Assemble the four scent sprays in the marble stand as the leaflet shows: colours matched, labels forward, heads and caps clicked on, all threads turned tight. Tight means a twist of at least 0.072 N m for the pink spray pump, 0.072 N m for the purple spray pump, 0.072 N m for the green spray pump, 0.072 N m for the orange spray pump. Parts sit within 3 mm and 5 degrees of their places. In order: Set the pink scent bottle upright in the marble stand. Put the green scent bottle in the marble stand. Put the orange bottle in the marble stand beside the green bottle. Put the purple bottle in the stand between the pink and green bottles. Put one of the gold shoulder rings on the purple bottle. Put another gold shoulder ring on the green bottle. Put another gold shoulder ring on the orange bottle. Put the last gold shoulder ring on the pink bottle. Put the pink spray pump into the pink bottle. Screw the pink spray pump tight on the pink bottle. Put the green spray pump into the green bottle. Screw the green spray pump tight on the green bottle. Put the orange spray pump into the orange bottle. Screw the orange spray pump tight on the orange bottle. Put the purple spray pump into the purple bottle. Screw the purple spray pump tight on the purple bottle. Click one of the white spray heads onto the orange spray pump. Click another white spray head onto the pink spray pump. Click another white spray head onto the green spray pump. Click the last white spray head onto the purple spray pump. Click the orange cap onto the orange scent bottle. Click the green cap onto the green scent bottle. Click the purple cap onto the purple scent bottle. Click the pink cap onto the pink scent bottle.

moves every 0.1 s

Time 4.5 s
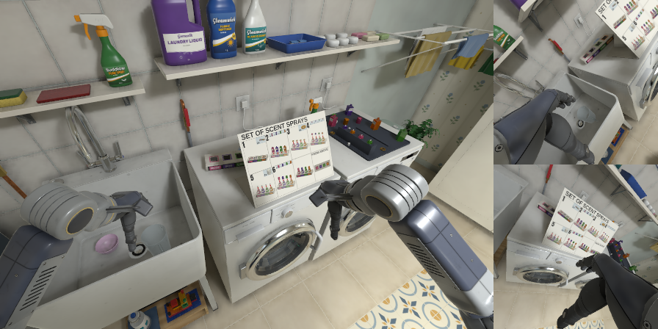C540 R556613336500600500494500600096t515488623i521606624m504606625r487607622l472604602e610607272 L438616331500600500506500400096t515512623i521394624m504394625r487393622l472396602e399613257 E496540

R500499499 L500499499
R505499495 L500493499
R512498490 L501484499
R521496484 L503474501
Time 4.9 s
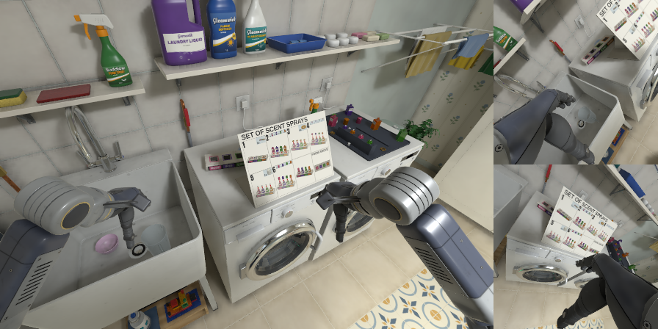C540 R560613333500600500494500600096t515488623i521606624m504606625r487607622l472604602e611608269 L438612331500600500506500400096t515512623i521394624m504394625r487393622l472396602e398611260 E496540

R528495478 L505465504500501500500
R534495474 L511460510500503500500e487460534
R538495472 L520459518500504500500e484445537
R536494472 L527466526500506500500e494447538
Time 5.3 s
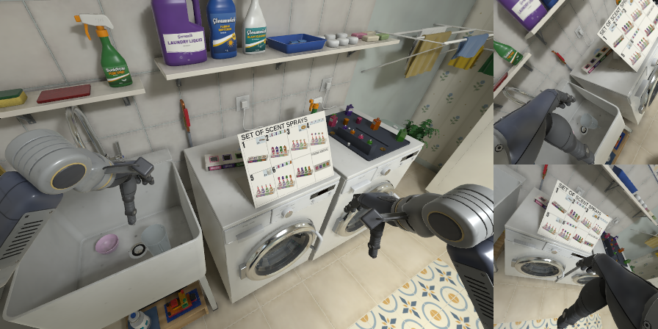C540 R575610322500600500494500600096t515488623i521606624m504606625r487607622l472604602e613611253 L445595338500600500502500400096t515512623i521394624m504394625r487393622l472396602e393594274 E496540

R532495475 L534478533501507500500e510465539
R526496481 L538490536501507500500e520480537
R519497486 L540499536500508500500e525488534
R511498491 L543502531501507499500e528490531
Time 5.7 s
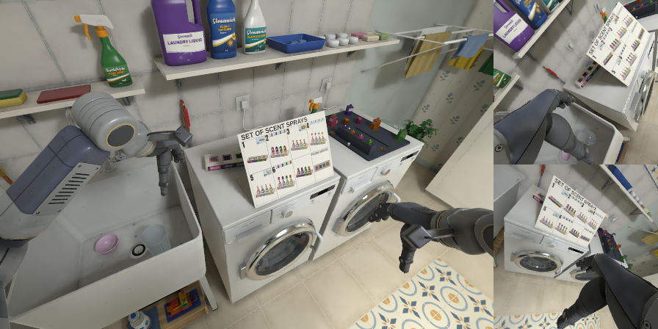C540 R585609314500600500494500600096t515488623i521606624m504606625r487607622l472604602e611613240 L462592353500600499490499401096t515512623i521394624m504394625r487393622l472396602e400582291 E496540

L548501524501506499500
L551499516501505500500
L553497509501504500500
L554496504501504500500e535488523
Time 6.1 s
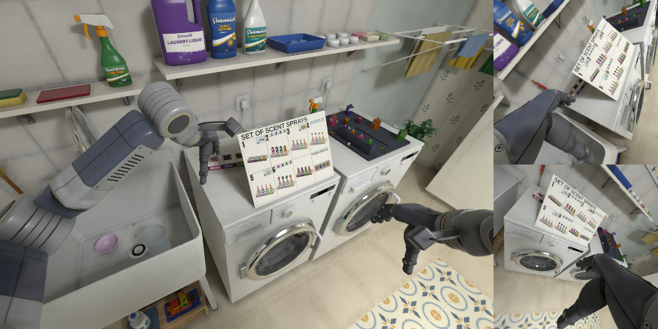C540 R585609314500600500494500600096t515488623i521606624m504606625r487607622l472604602e611613239 L485591359500600499483499402096t515512623i521394624m504394625r487393622l472396602e415578303 E496540

L554495500501503500500e535486520
L553494497501502499500
L553493495
L553493492500501500500
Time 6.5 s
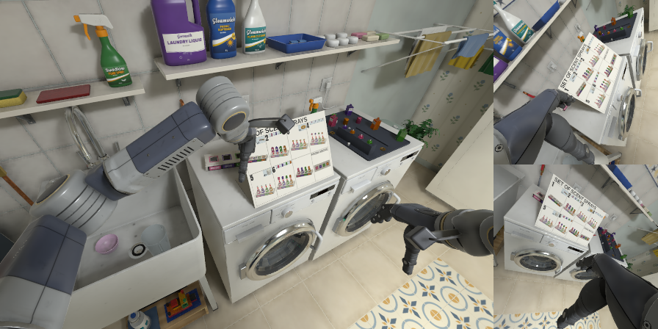C540 R585609314500600500494500600096t515488623i521606624m504606625r487607622l472604602e611613239 L509588358500600500480500402096t515512623i521394624m504394625r487393622l472396602e433572311 E496540

L553492490e544485510
L549493489500501500500e539486506
L542493490
L532494491
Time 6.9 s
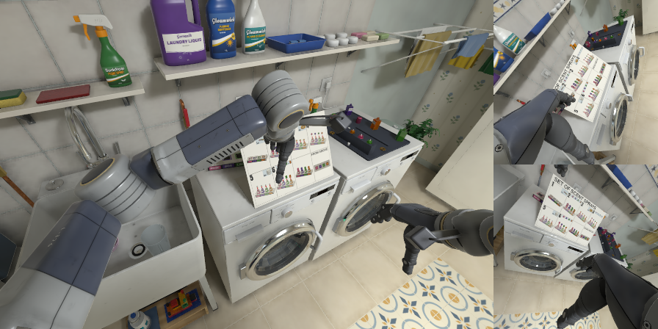C540 R585609314500600500494500600096t515488623i521606624m504606625r487607622l472604602e611613239 L529586354499600499479499402096t515512623i521394624m504394625r487393622l472396602e451566314 E496540

L523495493501501499500
L513497496
R499499499 L504498498
hold
hold
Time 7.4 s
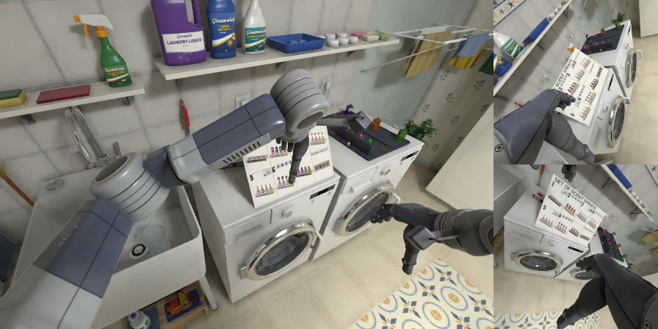C540 R585609314500600500494500600096t515488623i521606624m504606625r487607622l472604602e611613239 L534585353500600500478500402096t515512623i521394624m504394625r487393622l472396602e457565314 E496540

hold
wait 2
R498499498 L498499497
hold
hold
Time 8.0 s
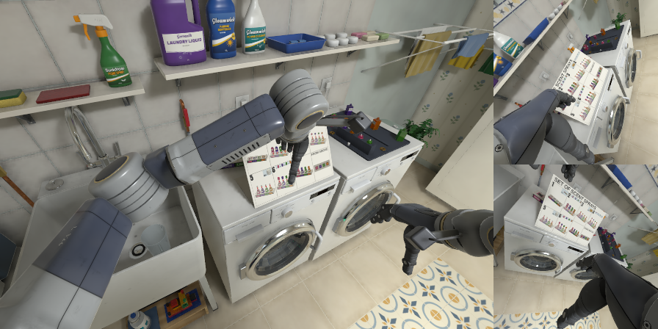C540 R585609314500600500494500600096t515488623i521606624m504606625r487607622l472604602e611613239 L534585353500600500478500402096t515512623i521394624m504394625r487393622l472396602e457565314 E496540

R499499498
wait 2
Lr500502501
Li501500500m501500500r500525500l501510505
Li502500500m502500500r501555484l504540505
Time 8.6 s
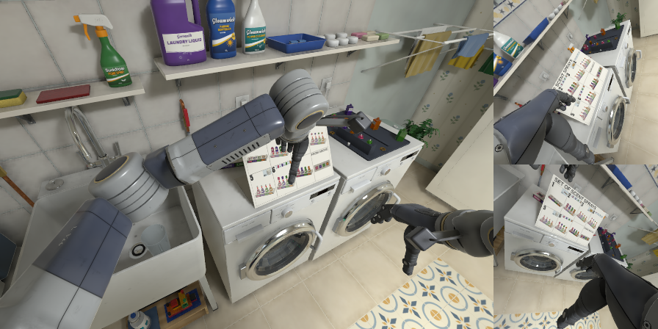C540 R585609314500600500494500600096t515488623i521606624m504606625r487607622l472604602e611613239 L534585353500600500478500402096t515512623i522395624m505394625r487409623l472402605e457565314 E496540

Li502500500r502559458l507562483
Lr502538446l506552457
Lr502513462l503524456
Ll500502473
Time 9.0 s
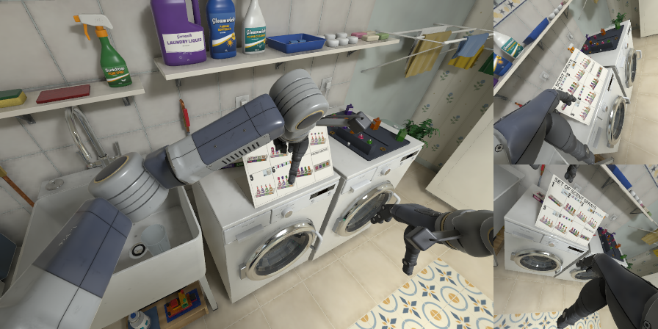C540 R585609314500600500494500600096t515488623i521606624m504606625r487607622l472604602e611613239 L534585353500600500478500402096t515512623i523394624m506394625r490460568l479462566e457565314 E496540

Lr500500496l500500493
Ll501500498
Ll501500498 B503497500
Ll501500498 B509491500
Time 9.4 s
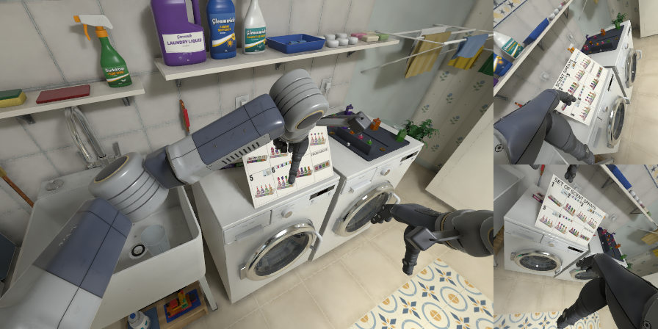C540 R585609314500600500494500600096t515488623i521606624m504606625r487607622l472604602e611613239 L534584353500600500478501402096t515512623i523394624m506394625r490460566l479461560e457565314 E496540

Ll500500499 B516485499
B521479499
B526474499
B532469499
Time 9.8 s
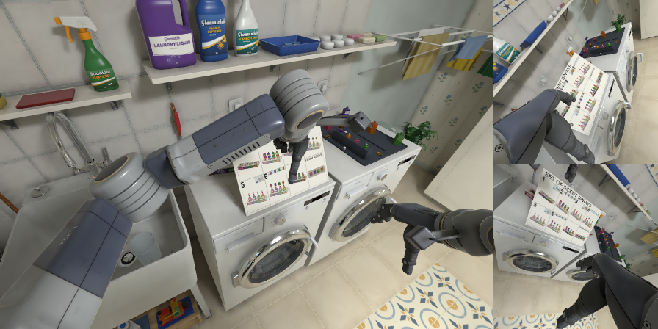C540 R585609314500600500494500600096t515488623i521606624m504606625r487607622l472604602e610613238 L534585353500600500478500402096t515512623i523394624m506394625r490460566l479462560e455565312 E496540

B536465499
B540461499
B543458499
B546455498
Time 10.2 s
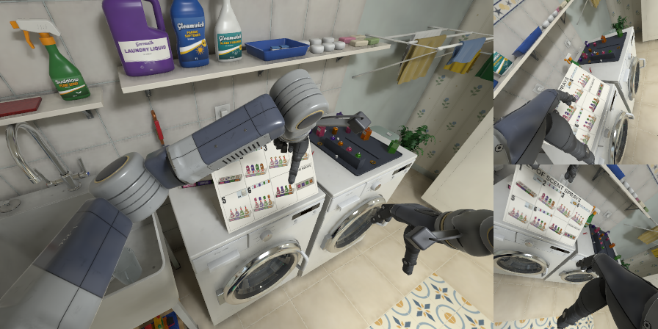C540 R585609314500600500494500600096t515488623i521606624m504606625r487607622l472604602e609613237 L534585353500600500478500402096t515512623i523394624m506394625r490460566l479462560e455565312 E496540

B548453498
B549452498
B550452498
B550452498
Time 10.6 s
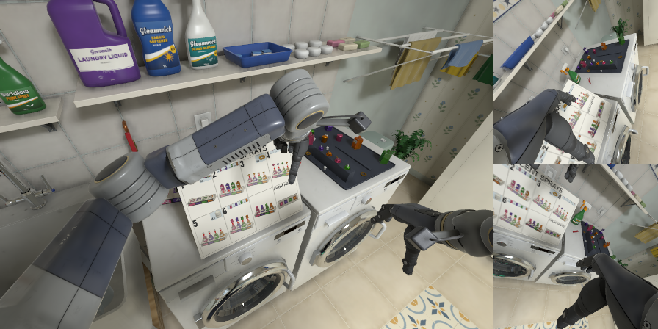C540 R585609314500600500494500600096t515488623i521606624m504606625r487607622l472604602e608613236 L534585353500600500478500402096t515512623i523394624m506394625r490460566l479462560e454565311 E496540

B549452499
B547454499
B544456499
B541459498
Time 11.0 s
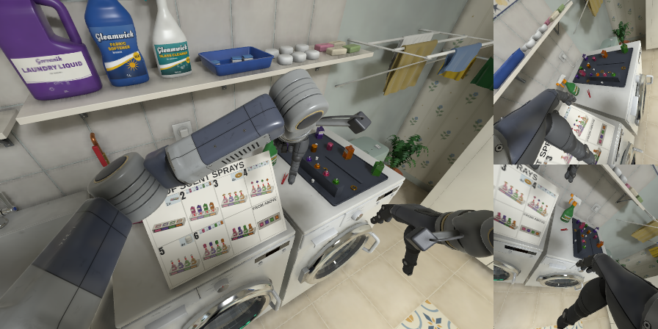C540 R585609313500600500494500600096t515488623i521606624m504606625r487607622l472604602e608613236 L534585353500600500478500402096t515512623i523394624m506394625r490460566l479462560e454565311 E496540

B538463498
B534467499
L497499498 B530471499
B524476499
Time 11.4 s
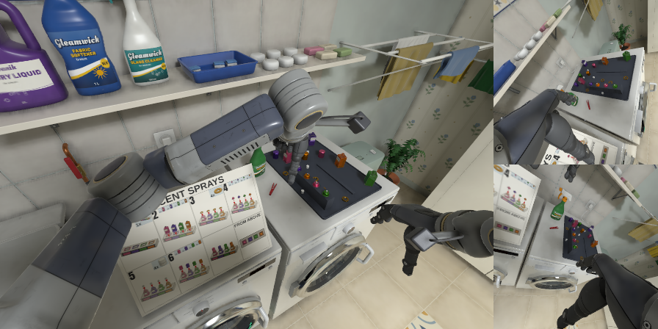C540 R584609313500600500494500600096t515488623i521606624m504606625r487607622l472604602e609613237 L534585352500600500478500402096t515512623i523394624m506394625r490460566l479462560e454565312 E496540

B518482500
B513488500
B507494500
B503497500
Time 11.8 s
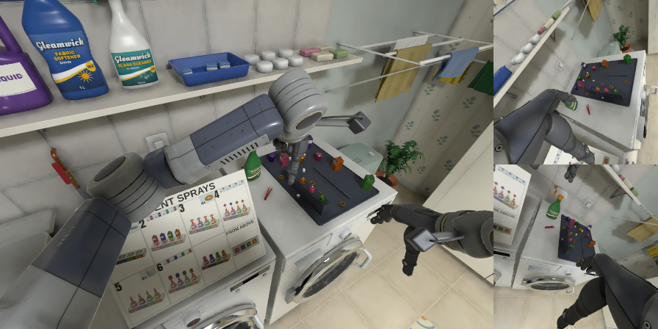C540 R584609313500600500494500600096t515488623i521606624m504606625r487607622l472604602e610613238 L533585352500600500478500402096t515512623i523394624m506394625r490460566l479462560e455565313 E496540

B503493500
B506486499
B510478499
B514471498
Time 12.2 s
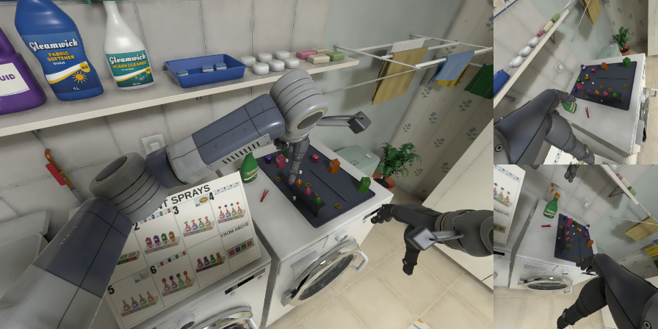C540 R585608314500600500494500600096t515488623i521606624m504606625r487607622l472604602e611613239 L534584353501600500478501402096t515512623i523394624m506394625r490460566l479462560e457565314 E496540

B518464498
B521458498
B523453499
B525449498
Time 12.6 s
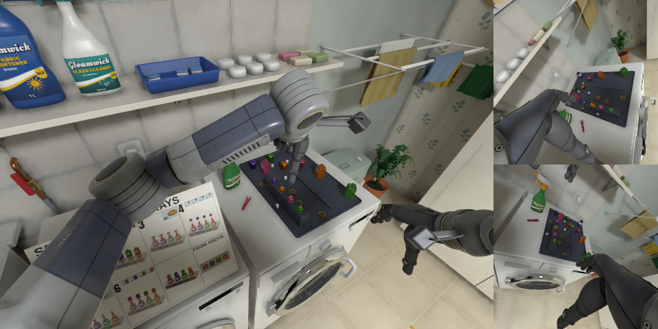C540 R585609314500600500494500600096t515488623i521606624m504606625r487607622l472604602e609613238 L534585353500600500478500402096t515512623i523394624m506394625r490460566l479462560e454565312 E496540

B526445498
B528442497
B529441497
B530440497
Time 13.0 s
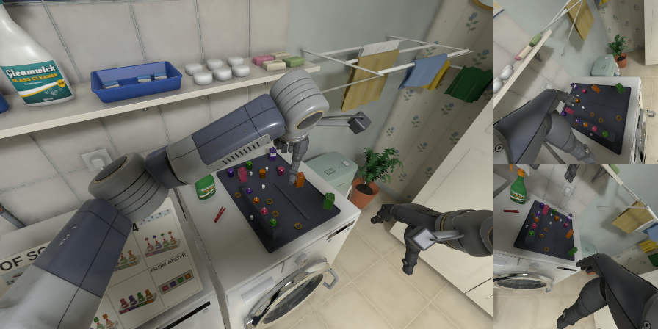C540 R585609314500600500494500600096t515488623i521606624m504606625r487607622l472604602e607613237 L534585353500600500478500402096t515512623i523394624m506394625r490460566l479462560e453565312 E496540

B529440498
B529441498
B528443498
B526446498
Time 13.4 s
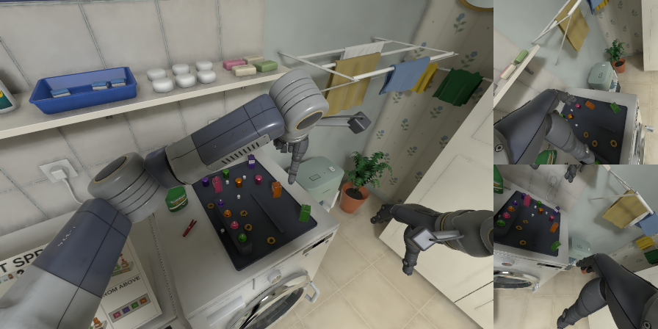C540 R585609313500600500494500600096t515488623i521606624m504606625r487607622l472604602e608613237 L534585353500600500478500402096t515512623i523394624m506394625r490460566l479462560e453565312 E496540

B524450498
B522454498
B520460498
B516466498
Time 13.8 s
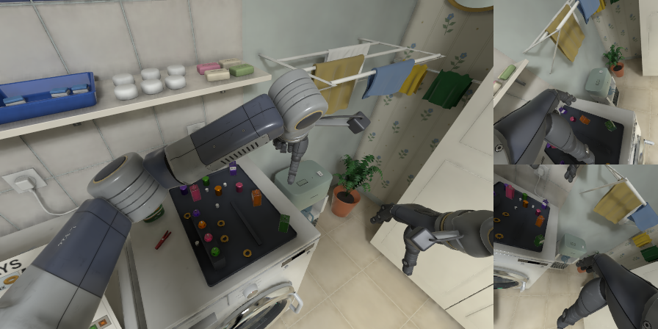C540 R584609313500600500494500600096t515488623i521606624m504606625r487607622l472604602e608613238 L533585353500600500478500402096t515512623i523394624m506394625r490460566l479462560e453565312 E496540

B513473499
B510479500
B507487499
hold
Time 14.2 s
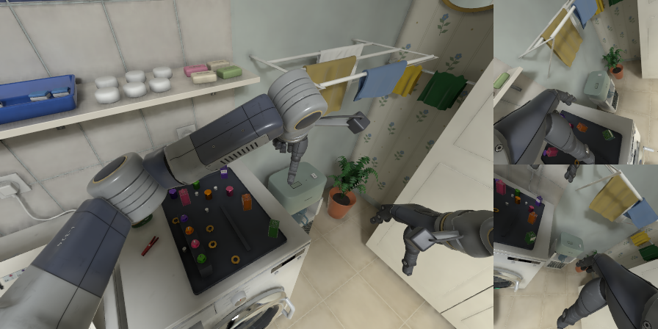C540 R584609313500600500494500600096t515488623i521606624m504606625r487607622l472604602e610613239 L533585353500600500478500402096t515512623i523394624m506394625r490460566l479462560e455565313 E496540

hold
hold
hold
hold
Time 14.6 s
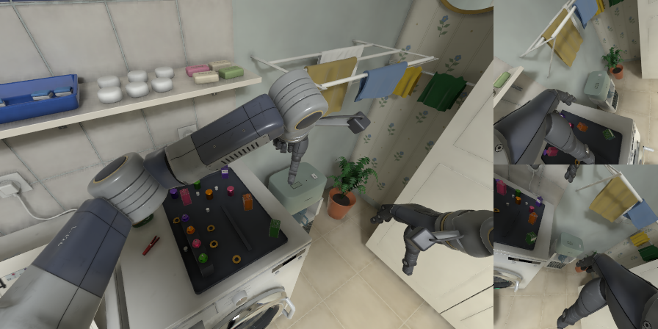C540 R585609314500600500494500600096t515488623i521606624m504606625r487607622l472604602e612613239 L534584353500600500478500402096t515512623i523394624m506394625r490460566l479462560e457565314 E496540

hold
hold
hold
hold
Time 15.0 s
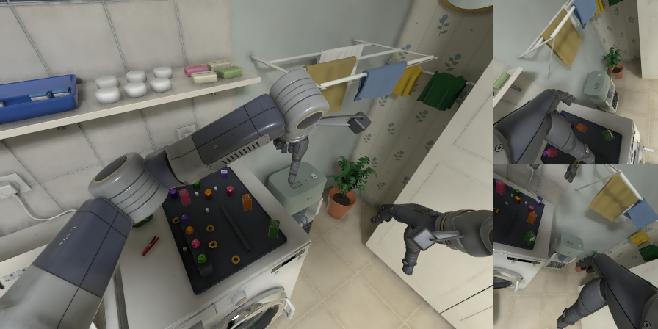C540 R585609314500600500494500600096t515488623i521606624m504606625r487607622l472604602e611613239 L534585353500600500478500402096t515512623i523394624m506394625r490460566l479462560e456565314 E496540

hold
E501500
E516504
E544512
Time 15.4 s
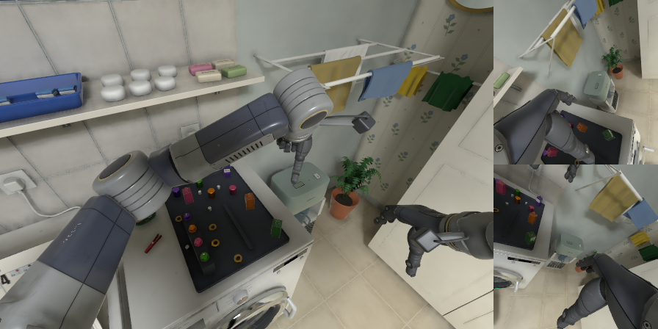C541 R588609311500600500497500600096t515488623i521606624m504606625r487607622l472604602e611613235 L538584352500600500475500403096t515512623i523394624m506394625r490460566l479462560e459565315 E498541

E578521
E606529
E620532
E616531
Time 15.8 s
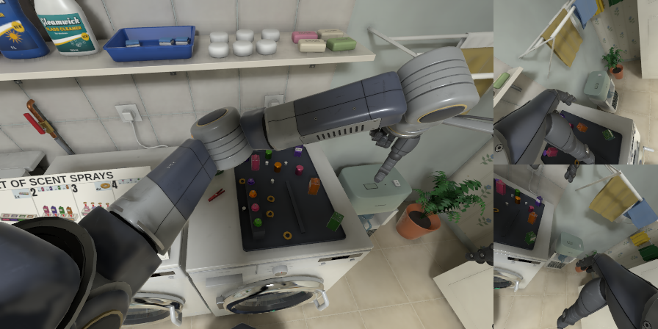C547 R614606269500600500541500591096t515488623i521606624m504606625r487607622l472604602e603610191 L587582327500600500435500424096t515512623i523394624m506394625r490460566l479462560e501563328 E523548

E594526
E560516
hold
hold
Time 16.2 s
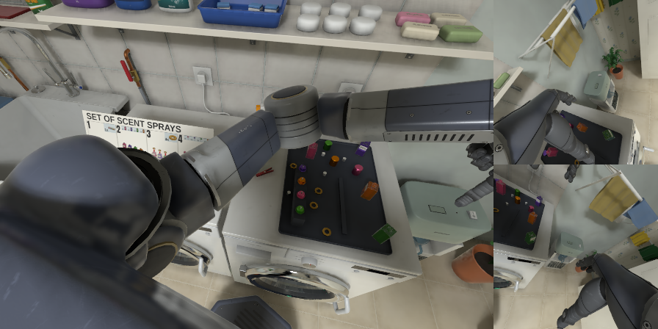C551 R620605240500600500563500577096t515488623i521606624m504606625r487607622l472604602e588609167 L609581303500600500418500443096t515512623i523394624m506394625r490460566l479462560e526561327 E539552

hold
hold
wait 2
L498490500t500497501i501506501m500503500
L498479501t500489501i501515501m500512500
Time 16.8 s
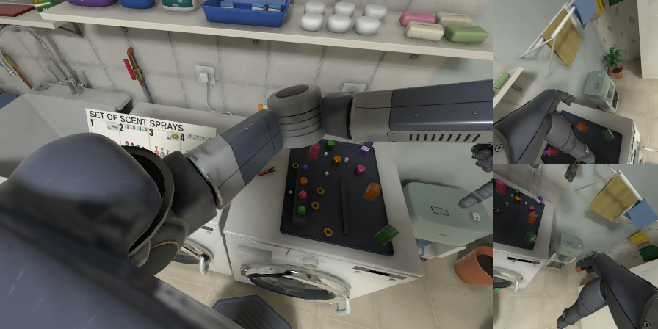C552 R620605239500600500564500577096t515488623i521606624m504606625r487607622l472604602e588609167 L610579302500600500417500444096t515512623i523396625m506394625r490460566l479462560e527560326 E539552

L497469503t500488501i500514501m500512500
L494463508500499500500t500488500i500511500m500512500
L490463520t500489500i500511500m500512500
L485469532500498500500t500487500i500511500m500512500e488481511
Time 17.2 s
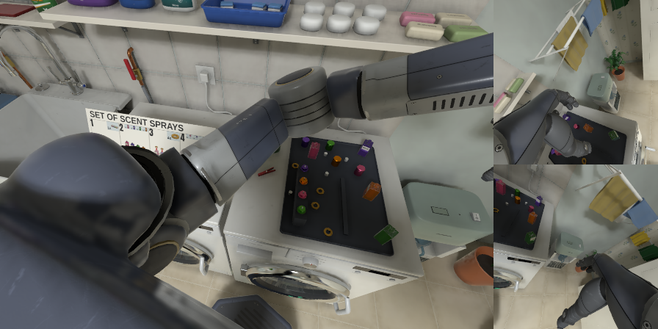C552 R620605239500600500564500577096t515488623i521606624m504606625r487607622l472604602e588609167 L608565307500600500418500443070t515497624i524413626m506410625r490460566l479462560e526553327 E539552

L481486542500497500500t500487500i500509500m500512500
L479504547500497500500t500495500m500505500
L480517547500497500500t500497500m500505500
L481523544500497500500i500502500m500502500
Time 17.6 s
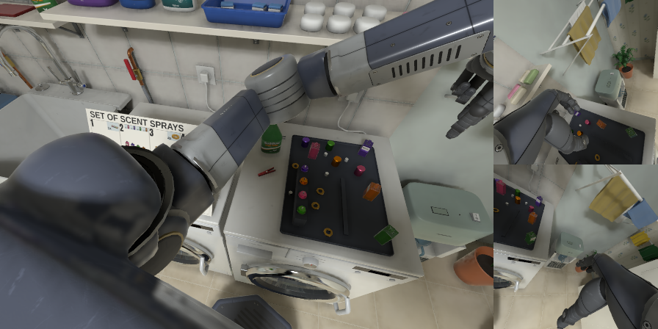C552 R620605239500600500564500577096t515488623i521606624m504606625r487607622l472604602e588609167 L600565326500600500420500440050t515486624i524422626m506421625r490460566l479462560e517555335 E539552

L482527542500496500500t500488499i499507499m500507499r500500498l500499498e473521518
L483528542500496500500t500497500i500502500m500502500r500500499l500499499e473518516
L483529542500495500500t500501500i500498500m500499500r500500501
L484530542500494500500t500504500r500500501
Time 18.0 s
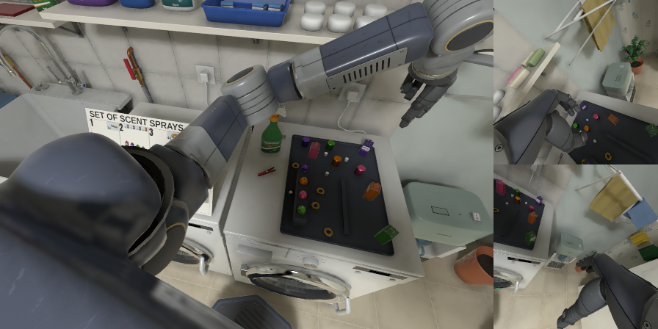C552 R620605239500600500564500577096t515488623i521606624m504606625r487607622l472604602e588609166 L594577345500600500424500435042t515481624i524425625m506424625r490460565l478461559e506563343 E539552

L485532542501493500500
L487533541501491500500
L489534539500489499500
L490536537500487499500e490515501
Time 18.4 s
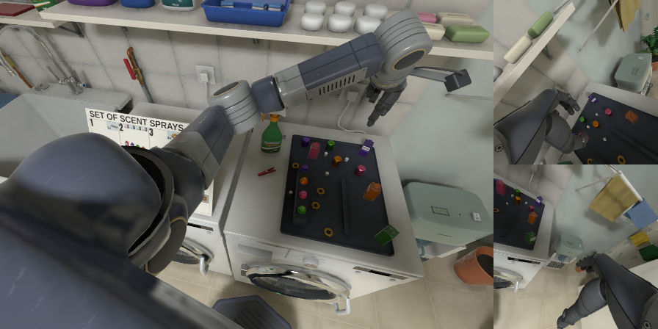C552 R620605239500600500564500577096t515488623i521606624m504606625r487607622l472604602e588609166 L589592363500600500434500425046t515483624i524423625m506422625r490460566l478461559e498572344 E539552

L489538535500487500500e491514500
L487539534501487500500e492515499
L484540532501487500500
L482541529500487500500
